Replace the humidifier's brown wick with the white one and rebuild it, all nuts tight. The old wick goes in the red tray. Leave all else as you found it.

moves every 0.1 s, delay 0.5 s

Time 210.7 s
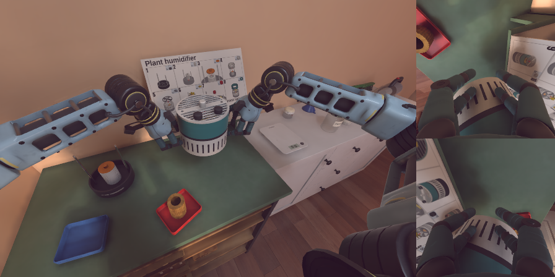C542 R518589363458588521527534410032t519476631i519524631m481524631r481475631e600550302 L469589349524589540476466591032t518524631i519476631m481475631r481525631e409548267 E477542

E582493
Rr500504499 Lm500506499r500498500 E608491
Rm500498500 E619490
E609491
E582494
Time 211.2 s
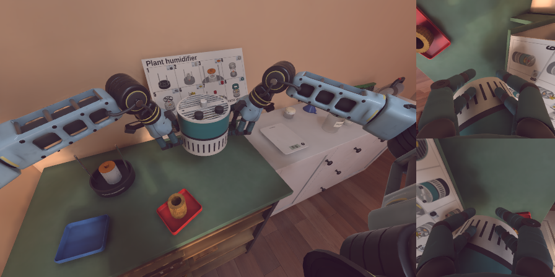C542 R520589363458588521526534410032t519476631i519524631m481525631r481475631e601550301 L471589350525589539477466591032t518524631i519476631m481475631r481525631e409547268 E478542

Lr500498500
Rr500505498 Lm500506499
Rm500497500
hold
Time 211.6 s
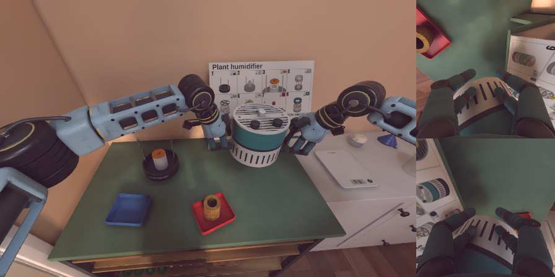C540 R569589344469588536490534407032t519476631i519524631m481525631r481475631e621551257 L519589351538589527513466593032t518524631i519476631m481475631r481524631e431548299 E500540

Rr500505499 Lm500507499
hold
hold
R484498506 L498498500
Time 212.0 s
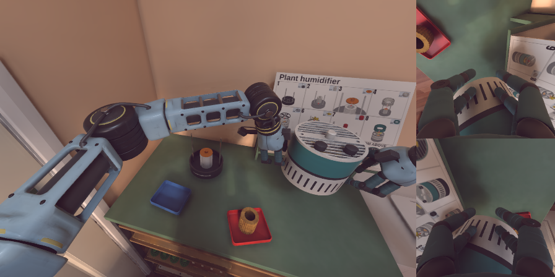C539 R599590320480588543464534413032t519476631i519524631m481525631r481475631e624551222 L552590340544589516538466586032t518524631i519476631m481475631r481524631e453549314 E516539

R476498511m500496500e498495515 L490498505r500498500
R470498516e497494521 L484498509
R468497517e496493523 L482497510
R469497517 L483497510m500507499
R469497516r500506500 L483497509
R469498516 L484497509r500497500
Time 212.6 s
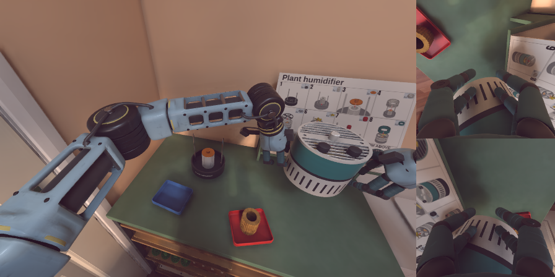C539 R599590320480588543464534413032t519476631i519524631m481525631r481476631e624551221 L552590340544588516539466586032t518524631i519476631m481475631r481524631e453549315 E516539

R469498516 L483497510m500507499
R468498516m500495500 L483498511
R468498517 L483498511
R468498516r500506498 L483498510m500508499r500497499
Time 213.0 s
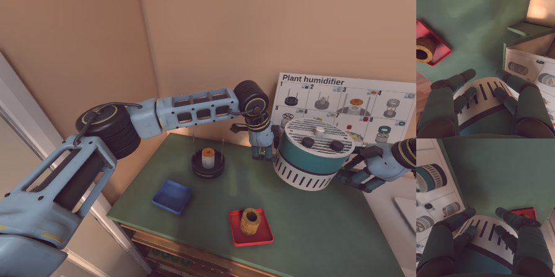C539 R592590324481588542464534413032t519476631i519524631m481525631r481475631e623549227 L545590345544588516539466586032t518524631i519476631m481476631r481525631e447549315 E516539

R468498516 L483497510
R468497516 L483497510m500508498
R469497516 L484497510
R469497516e487494525 L484498510
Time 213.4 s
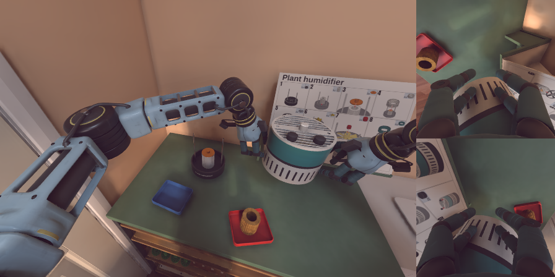C539 R584590330481588543463534413032t519476631i519524631m481525631r481476632e621548234 L537590350544588516539466586032t518524631i519476631m481475631r481524632e441550316 E516539

R469498516e486494525 L484497510m500508498
R468498516m500494499 L483497510
R468498516 L483497510
R468497516 L484498510
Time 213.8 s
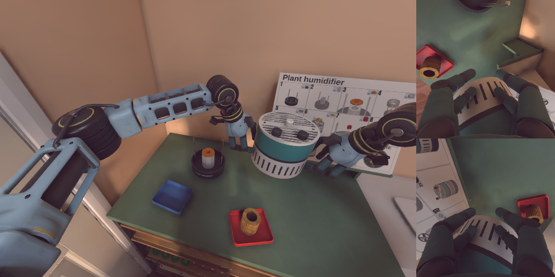C539 R576590335481588543464534413032t519476631i519524631m481525631r481476631e619547242 L529590355544588515539466586032t518524631i519476631m481475631r481524631e436551315 E516539

R469497516 L484498510m500508499r500497499
R469497515r500507498 L484498510
R469497515 L484498510
R469497515 L485498510
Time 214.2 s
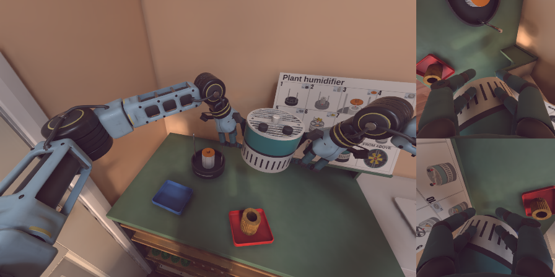C539 R569590340481588542464534413032t519476631i519524631m481525631r481475631e615545249 L522590361544588515539466586032t518524631i519476631m481476631r481524631e431552315 E516539

R469498516 L485497510
R469498516 L485497510
R469498515r500507498 L485497510
R469497515 L485498510
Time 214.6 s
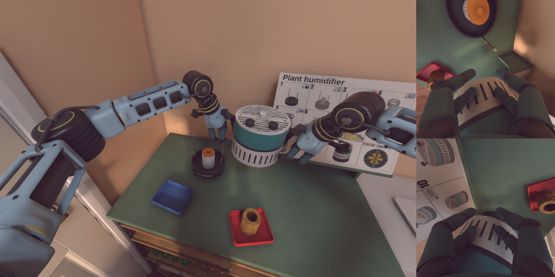C539 R561590345481588542464534413032t519476631i519524631m481524631r481475631e610544255 L514590366544588515538466586032t518524631i519476631m481476631r481524631e427553314 E516539

R469497515 L485497510
R469497515r500508498 L485497510
R469497515 L485497510
R469497515 L485498510
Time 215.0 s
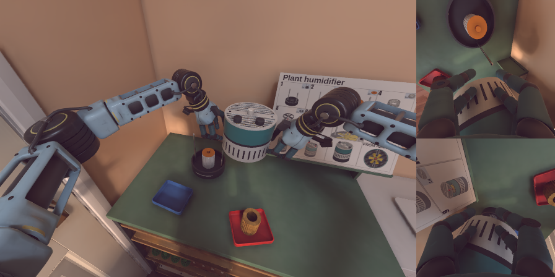C539 R553590350481589542464534413032t519476631i519524631m481524631r481475631e605544262 L506590371544588515538466586032t518524631i519476631m481476631r481524631e424553313 E516539

R470498515502501502500m500494499 L486498510
R470498515 L486498510
R470498515r500508499 L486497510499500498500
R469497515 L486497510
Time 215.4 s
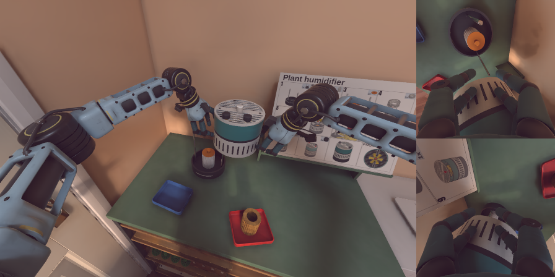C539 R545590356481589542464534413032t519476631i519524631m481524631r481475631e598543268 L498590376544588515539466586032t518524631i519476631m481476631r481524631e422553312 E516539

R469497514 L486497510r500496500
R469497514 L486498510
R470497514 L486498510
R470497514 L487498510
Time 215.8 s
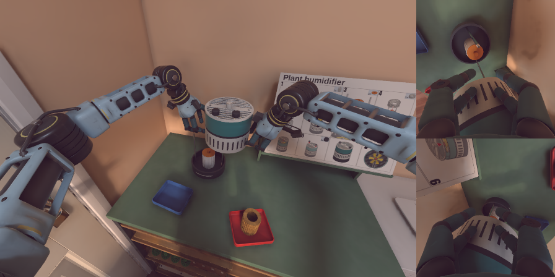C539 R537590361481588543463534413032t519476631i519524631m481524631r481476631e591544273 L491590381544588515538466586032t518524631i519476631m481476631r481524631e421554312 E516539

R471499514m500493498r500507498 L488499510
R475504511 L492504507
R481509507 L498508503m500507499r500496499
R486508503m500492499 L503508499
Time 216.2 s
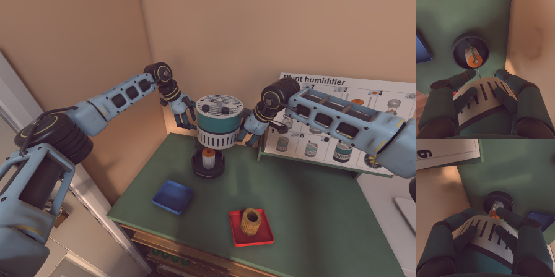C539 R530590366481588543463534413032t519476631i519524631m481525631r481476631e582544277 L483590386545588514539466586032t518524631i519476631m481477631r481524631e421554312 E516539

hold
Lm500506498
hold
hold
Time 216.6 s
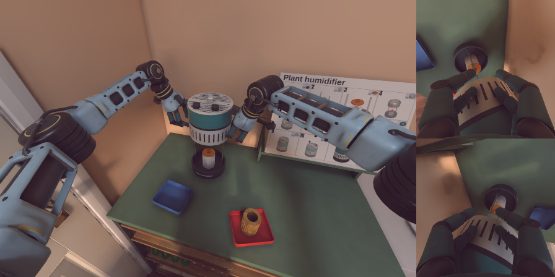C539 R522590371481588543463534413032t519476631i519524631m481525631r481476631e572545281 L475591391545588514539466586032t518524631i519476631m481476631r481524631e423554312 E516539

Rm500491499
R493498499r500506498 L510498495
R495501499501501502500 L512499495m500507499
R496503498 L513501495500500499500
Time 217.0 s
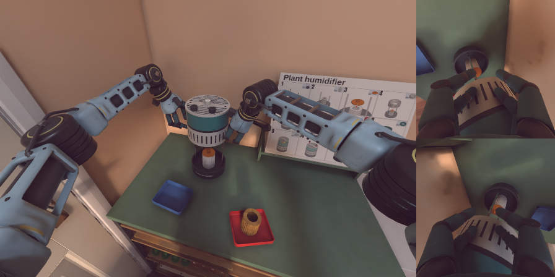C539 R521593372481588543463534413032t519476631i519524631m481525631r481476631e570547281 L474593392545588515539466586032t518524631i519476631m481476631r481524631e423555312 E516539

R496502498501502503500 L513501495
hold
R493498499501501502500m500491498 Lr500497499
hold
Lm500506500
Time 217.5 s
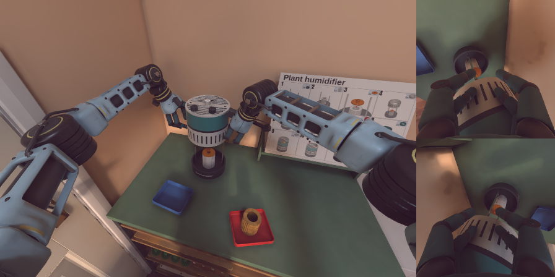C539 R521593372481588543463534413032t519476631i519524631m481524631r481476631e570547281 L474593393545588515539466586032t518524631i519476631m481476631r481524631e423555312 E516539

hold
R493498498
L510498494
R493500498 L510500494
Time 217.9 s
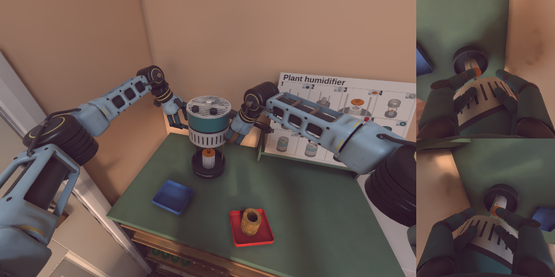C539 R522595372481588543462534414032t519476631i519524631m481524631r481476631e571547281 L475594393544589515539466585032t518524631i519476631m481476631r481524631e423555312 E516539

R492502499 L509502494499500498500m500505499
R492504499r500507499 L509503495
R492504499 L509503495
hold
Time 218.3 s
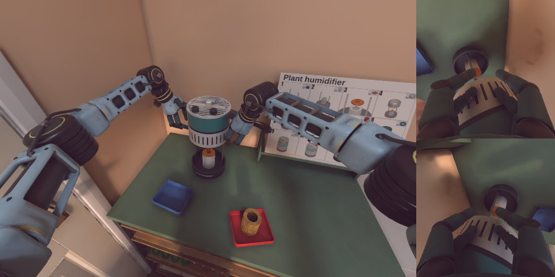C539 R522595372481588543463534414032t519476631i519524631m481524631r481476631e571547281 L475594393544589515539466585032t518524631i519476631m481477631r481524631e423555312 E516539

Lr500496500
L510498495m500505499
Rm500492498
hold
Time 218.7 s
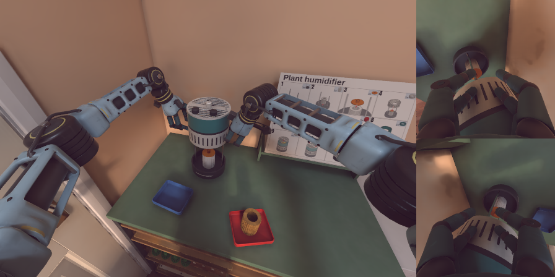C539 R522596372481588543463534414032t519476631i519524631m481524631r481476631e571548281 L475596392544589515540466585032t518524631i519476631m481477631r481524631e423555312 E516539

Lm500505499r500496499
hold
hold
R493497498501501502500m500493499
R493499498 L510499494
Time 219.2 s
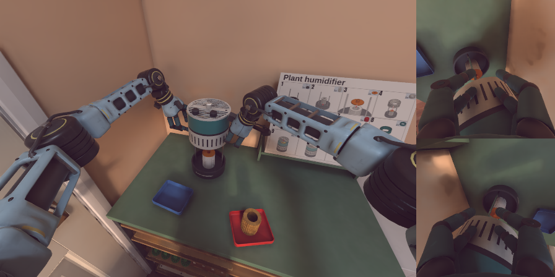C539 R521597372481588543462534414032t519476631i519524631m481524631r481476631e571548281 L475597393544589514540466585032t518524631i519476631m481476631r481524631e423556312 E516539

R493501499r500508498 L510501494
R493503499 L510503495
R493503499 L510503495r500497499
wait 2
R493498499
hold
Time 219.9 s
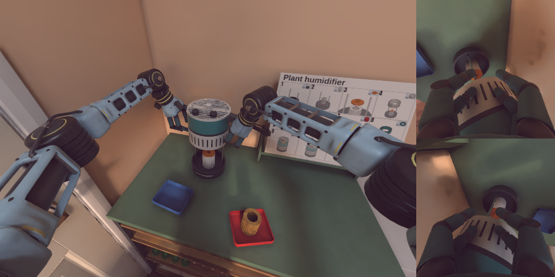C539 R521597371481588543462534414032t519476631i519524631m481524631r481476631e571548281 L475597392544589514540466585032t518524631i519476631m481476631r481524631e423556312 E516539

hold
L509498495
R493503499 L509503495
R493513500r500507498 L509513495r500498500
R493523500 L509523495
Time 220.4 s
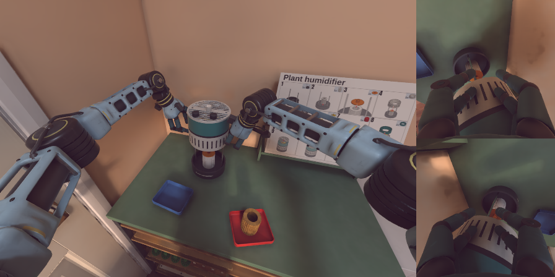C539 R522599371481588543462534414032t519476631i519524631m481524631r481476631e572549281 L475599392544589514540466585032t518524631i519476631m481476631r481524631e423557312 E516539

R493530500 L509530495
R493532499 L509533495
R493533499m500492499 L510534495
R493531499 L510532494
R493526499 L509527494
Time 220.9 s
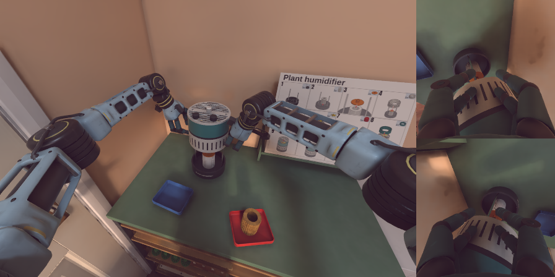C539 R522602372481588543462534414032t519476631i519524631m481524631r481476631e571550281 L475601393544589514540466585032t518524631i519476631m481476631r481524631e423558313 E516539

R492519498r500506499 L509519494
hold
R493502499 L510502495r500497499
Rm500492498
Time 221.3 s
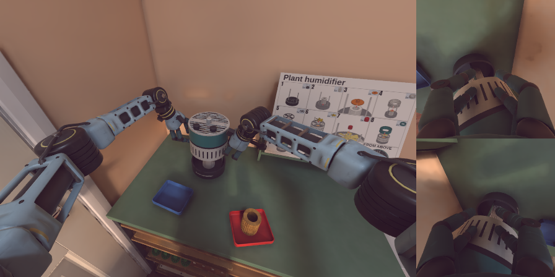C539 R522614372481588543462534414032t519476631i519524631m481524631r481476631e571555282 L475613393544589514540466585032t518524631i519476631m481476631r481524631e423562312 E516539

hold
hold
R492503500 L509504495m500505500
R492510499 L509511495
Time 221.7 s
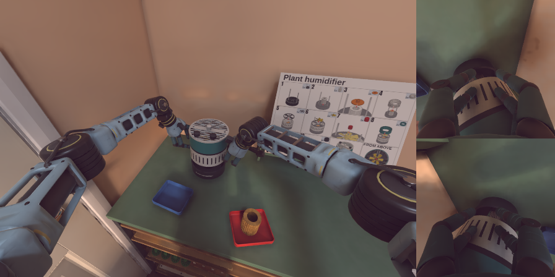C539 R522621371481588543462534414032t519476631i519524631m481524631r481476631e570559282 L475620392544588515540466585032t518524631i519476631m481476631r481524631e424566312 E516539

R492516499 L509517495
R493517499 L510517495
R493514500 L510514495
R493510500 L510511495m500504499
R492507499 L509508495
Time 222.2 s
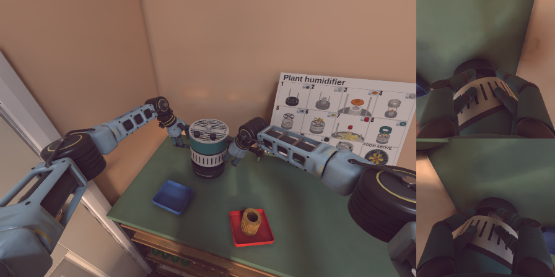C539 R522621372481588543462534414032t519476631i519524631m481524631r481476631e570560282 L475621393544589515540466585032t518524631i519476631m481476631r481524631e424566312 E516539

R492506499 L509507495
hold
R493500499
L510498495r500496500
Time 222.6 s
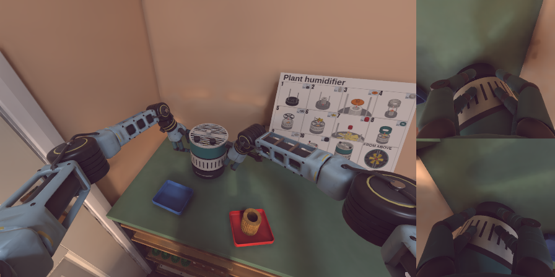C539 R522628372481588543462534414032t519476631i519524631m481524631r481476631e569563282 L475627392544589514540466585032t518524631i519476631m481476631r481524631e426569312 E516539

hold
Rr500506498
R494498499 L509498495
R498498497 L505498497
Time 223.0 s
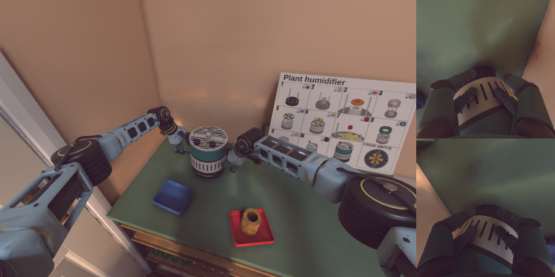C539 R521631372481588543462534414032t519476631i519524631m481524631r481476631e568565282 L475631393544589514540466585032t518524631i519476631m481476631r481524631e427570312 E516539

R503498495 L500498499
R507498493 L495498501m500504500
R511498492e512494498 L491498502
R509498494500500500500m500502501r500501500e507496499 L492498502m500499500r500500499
Rm500506501r500496501 L495499500m500497500r500502500
R502499498 Lr500503500
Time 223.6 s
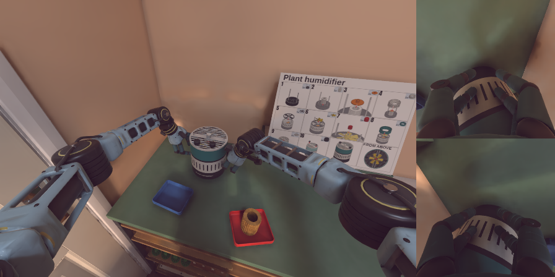C539 R522631371481588543462534414032t519476631i519524631m481524631r481476631e568565282 L475631393545588514539466585032t518524631i519476631m481476631r481524631e427570312 E516539

Rm500504501r500496501 L500499498
hold
hold
Rm500501500
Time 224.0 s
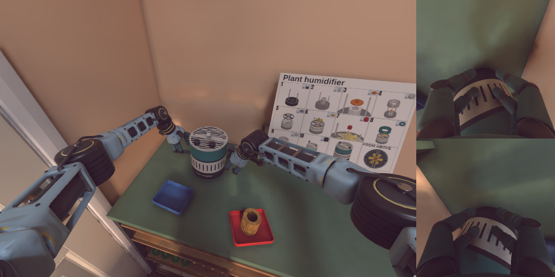C539 R524631370480588544461534414032t519476631i519524631m481518630r481481630e572563281 L473631394546588514539466586032t518524631i519476631m481479631r481521631e428570312 E516539

R501500498 L501498497
R503500498 L502497497
hold
L502498497
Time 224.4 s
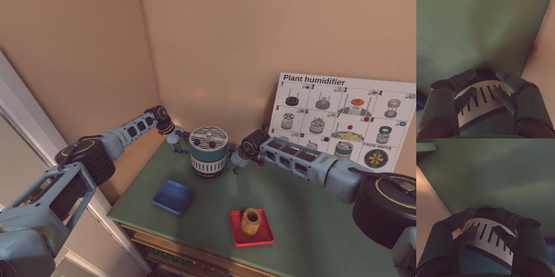C539 R524631370480588544461534414032t519476631i519524631m481523631r481477631e573563281 L472631394546588514539466586032t518524631i519476631m481476631r481524631e428570312 E516539

hold
hold
hold
hold
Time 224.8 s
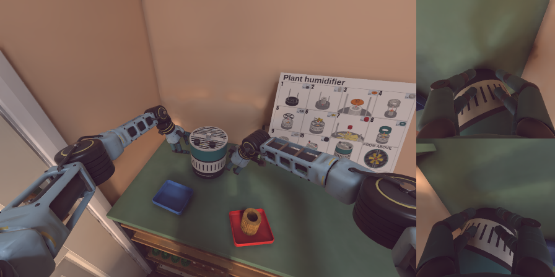C539 R525631370480588544461534414032t519476631i519524631m481524631r481476631e573563281 L473630394546588514539466586032t518524631i519476631m481476631r481524631e428570312 E516539

Le506507500
Le508511500
L501499498e511515498
Le511514498
Le512514498
Le513514498
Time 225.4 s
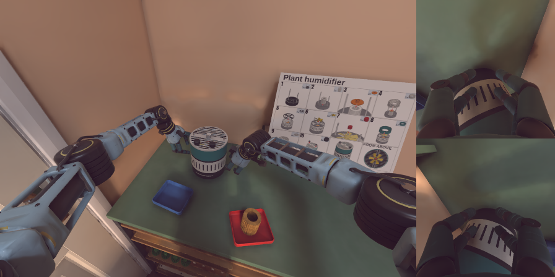C539 R525631370480588544461534414032t519476631i519524631m481524631r481476631e573563281 L473630394546588514539466586032t518524631i519476631m481476631r481524631e428570312 E516539

Le514513498
Le515511498
Le516509499
hold
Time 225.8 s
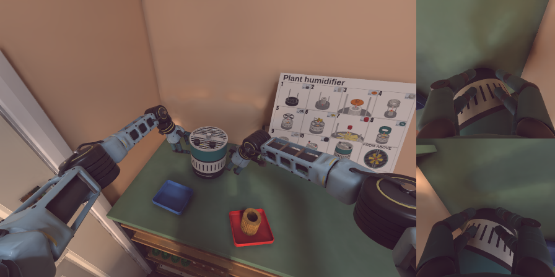C539 R525631370480588544461534414032t519476631i519524631m481524631r481476631e573563281 L473630394546588514539466586032t518524631i519476631m481476631r481524631e430575312 E516539

L500500497500500500500
L500499498
hold
hold
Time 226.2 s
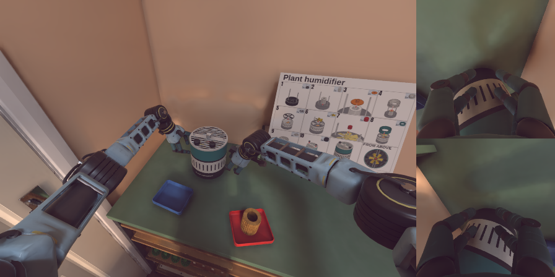C539 R525631370480588544461534414032t519476631i519524631m481524631r481476631e573563281 L473630394546588514539466586032t518524631i519476631m481476631r481524631e433580311 E516539

R501485498 L501484498
R501469498 L501468498
R501453498 L500452498
R501445498 L500444497e499484506
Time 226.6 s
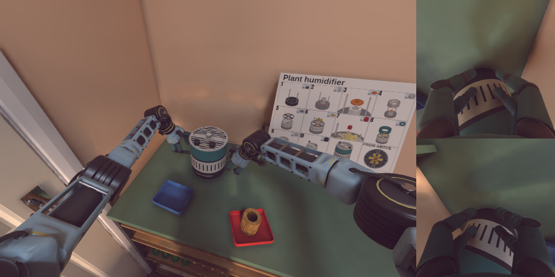C539 R525631370480588544461534414032t519476631i519524631m481524631r481476631e573563281 L473631394546588514539466586032t518524631i519476631m481476631r481524631e435582310 E516539

R501441498 L500440497502500501500e500483506
R501439498 L501439497504499503500
R501438498 L501445497510497506500
R500438498 L501454497515496509500
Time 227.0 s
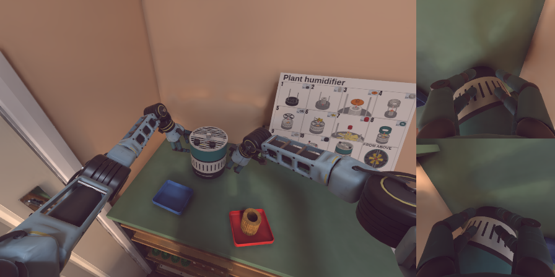C539 R525627370480588544461534414032t519476631i519524631m481524631r481476631e574561281 L473626394546588514539466586032t518524631i519476631m481476631r481524631e435581310 E516539

R500444498 L501464496519495511500
R500454498 L501472496520495512500
R501471499 L502477496520494512500
L503479497520494512500
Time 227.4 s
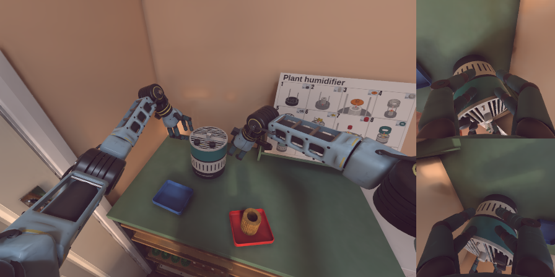C539 R525607370480588544461534414032t519476631i519524631m481524631r481476631e577552280 L473607394545588516539465585032t518524631i519476631m481476631r481524631e433576312 E516539

R501496499 L503481497520494512500
L503482497519495511500
L501487497513497507500
L501493498
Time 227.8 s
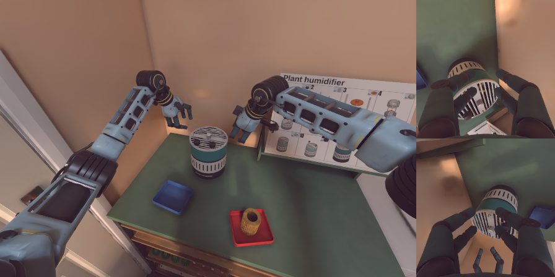C539 R525588370480588544461534414032t519476631i519524631m481524631r481476631e576543280 L472593394532587536539453579032t518524631i519476631m481476631r481524631e428578310 E516539

hold
hold
hold
hold
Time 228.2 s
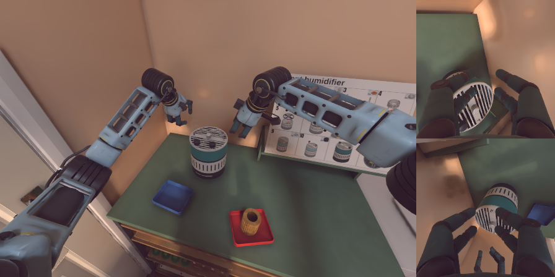C539 R525584370480588544461534414032t519476631i519524631m481524631r481476631e575542280 L472586394516580558542441569032t518524631i519476631m481476631r481524631e423580308 E516539

hold
B500500496
B500500483
B500499466
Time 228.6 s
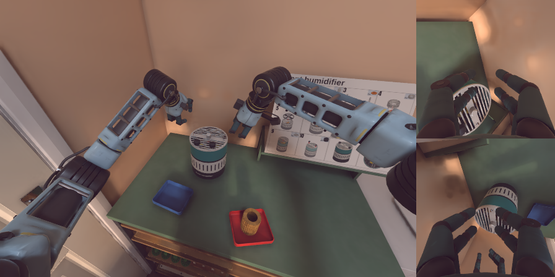C539 R525584370480588544461534414032t519476631i519524631m481524631r481476631e575542280 L473584394513577563542438566032t518524631i519476631m481476631r481524631e423580308 E516539

B500499450
B500499439
B500499433
B499499432
B499499437
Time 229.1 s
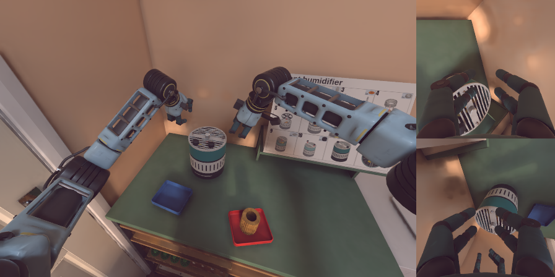C539 R525584370480588544461534414032t519476631i519524631m481524631r481476631e575542280 L473584394514577563542438566032t518524631i519476631m481476631r481524631e423580308 E516539

B500499448
B500499463
B500500481
hold
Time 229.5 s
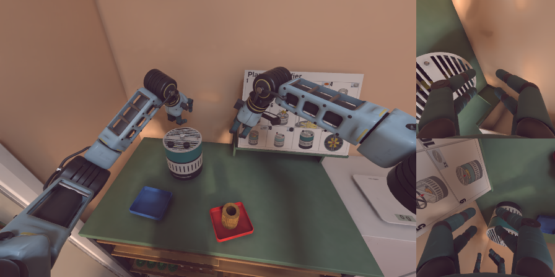C539 R525585370480588544461534414032t519476631i519524631m481524631r481476631e575542279 L473584394514577563543438566032t518524631i519476631m481476631r481524631e423580308 E516539

hold
hold
hold
hold
